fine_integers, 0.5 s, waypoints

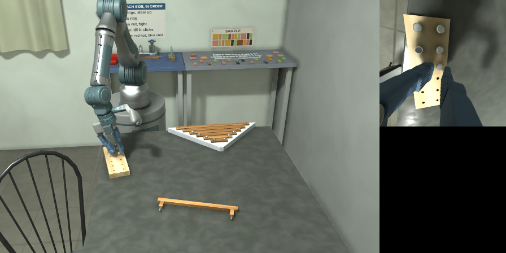R 437 -228 805, 10 23 -97, 41 88 25, 19. Base. Camera 1700 -596 1584, -77 43 -46, 48 88 0
43731,-22830,80488,6692,29925,3792,1881,0,0,0

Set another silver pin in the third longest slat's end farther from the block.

43828,-22655,78288,6675,29919,3614,1882,2,-41,3
